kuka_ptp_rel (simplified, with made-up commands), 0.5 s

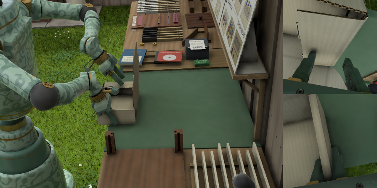R joints 79 36 -102 107 65 -82 -71, 505 -143 819, 42 -1 -91, -1 -100 0, 9. L joints 83 26 -97 110 67 -97 121, 519 68 896, 58 0 -82, 0 100 0, 52. Torso joints 313. Base. Camera 731 -1510 1759, -7 86 -51, 100 4 -7

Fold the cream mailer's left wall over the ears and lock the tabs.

R: GRIP(6.8)
L: PTP_REL {A1 -4.76, A2 -1.14, A3 -3.48, A4 -4.84, A5 -8.39, A6 5.75, A7 -0.83}
L: GRIP(55.1)
